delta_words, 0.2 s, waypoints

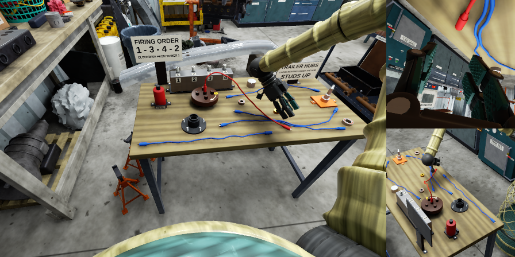R 426 516 607, 61 62 -49, 63 0 78, 51. Base. Camera 619, 0 72 69, 100 0 0

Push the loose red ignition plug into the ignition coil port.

R right 12 down 21 near 8 tipnear 2 tipright 3 B500500500
